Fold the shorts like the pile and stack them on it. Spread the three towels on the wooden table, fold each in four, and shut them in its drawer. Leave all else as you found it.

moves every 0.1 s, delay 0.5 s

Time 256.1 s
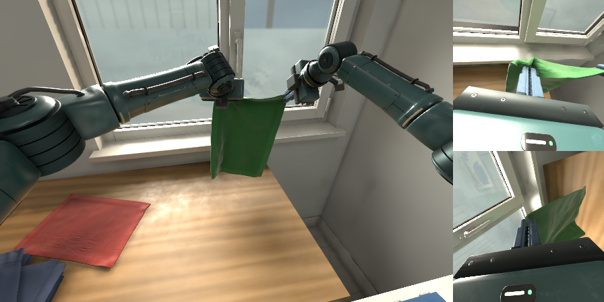C533 R541550411470565570509575434004e588539309 L494550400506554584600500493003e437530303 E495533

hold
hold
hold
hold
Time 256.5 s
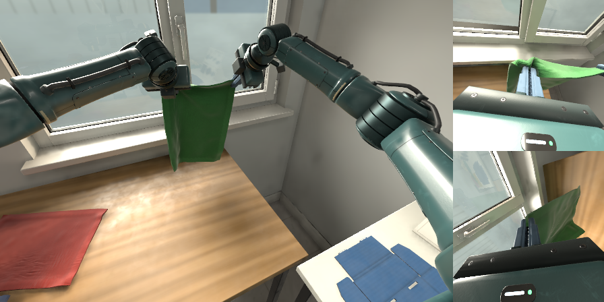C536 R504549416457565563521575437004e571538325 L460549396489554584599500513003e423529289 E483535

hold
hold
hold
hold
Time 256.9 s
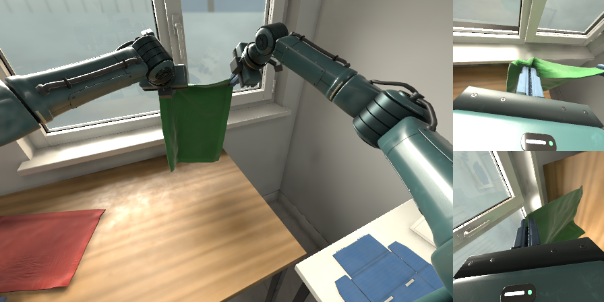C536 R503549416457565563522575437004e570538325 L459549396489554583599500513003e423528289 E483535

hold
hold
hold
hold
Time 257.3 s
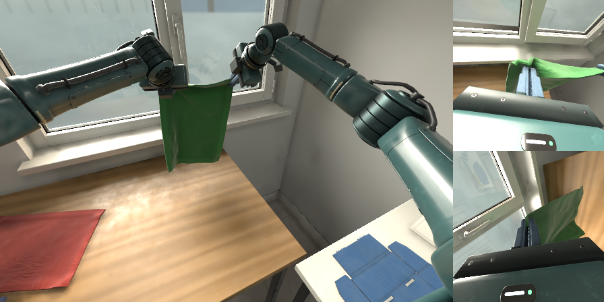C536 R503549416457565563522575437004e570538325 L459549396489554583599500513003e423528289 E483535

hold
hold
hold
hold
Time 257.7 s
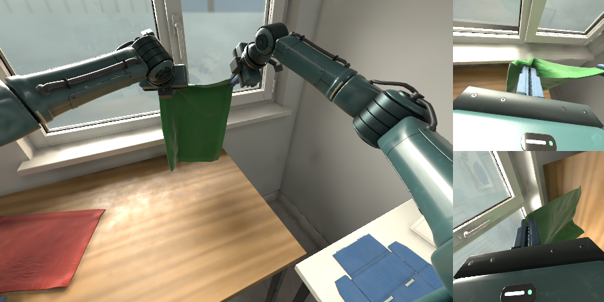C536 R503549416457565563522575437004e570538325 L459549396489554583599500513003e423528289 E483535

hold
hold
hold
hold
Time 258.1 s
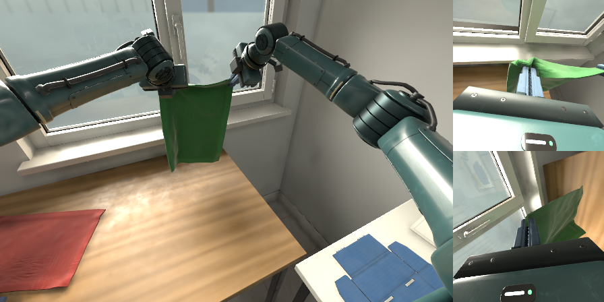C536 R503549416457565563522575437004e570538325 L459548396489554583599500513003e423528289 E483535

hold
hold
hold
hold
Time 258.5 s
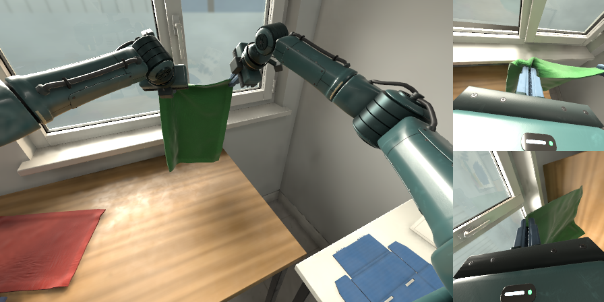C536 R503549416457565563522575437004e570538325 L459549396489554583599500513003e423528289 E483535

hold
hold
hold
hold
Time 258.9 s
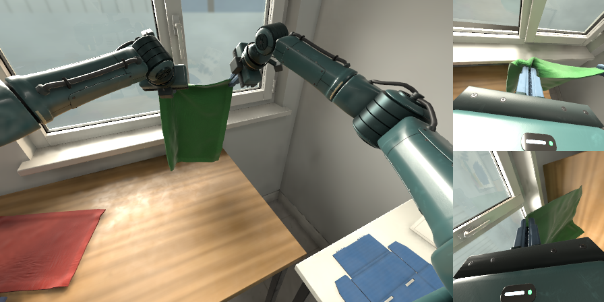C536 R503549416457565563522575437004e570538325 L459548396489554583599500513003e423528289 E483535

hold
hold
R501512500e505502499 L500512500499504500500
R503524501 L500524500497508500500
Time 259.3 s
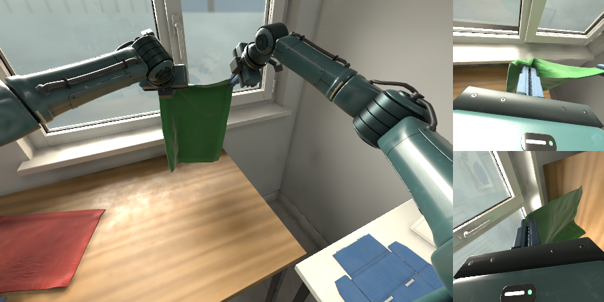C536 R503549416457565563522575437004e570538325 L459549396489554583599500513003e423528289 E483535

R504528502500499500500 L499529501496510500500
R503526501 L500527499497510499500e489511499
R506523493 L503524491497505499500
R508520484501500499500 L507520483497501500500
R510520479 L510520479497500501500
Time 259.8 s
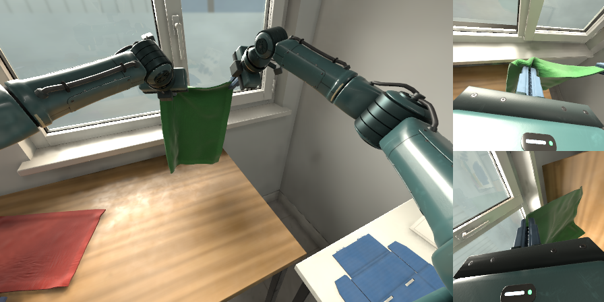C536 R503552416457565563522575437004e571539325 L459552396492555583600500509003e422530289 E483535

R510522477501501499500 L510521478496499500500
R510523477 L510522478496499500500
R510522477501500500500 L511522478496499500500
R511522477501500500500 L511522477496499500500
